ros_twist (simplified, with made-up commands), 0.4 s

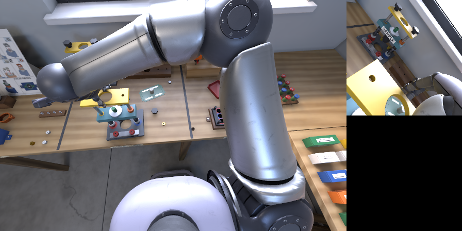R 397 195 241, 0 0 -100, 100 3 0, 55, tips 13 7 105, 19 76 107, 5 74 105, -8 36 47. Base. Head -6 63. Camera 114 -6 614, 45 -5 -89, -10 -99 0

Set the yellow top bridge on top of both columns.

twist: {linear: {x: 0.001, y: 0.000, z: 0.000}, angular: {x: 0.00, y: 0.00, z: 0.00}}
gripper: {position: 0.040}
thumb: {thumb_x: 0.000, thumb_y: 0.000, thumb_z: 0.000}
index: {index_x: 0.000, index_y: 0.000, index_z: 0.000}
middle: {middle_x: 0.000, middle_y: 0.000, middle_z: 0.000}
ring: {ring_x: 0.000, ring_y: 0.000, ring_z: 0.000}
cmd_vel: {linear: {x: 0.000, y: 0.000}, angular: {z: 0.000}}
head: {pan: 0.00, tilt: 0.00}
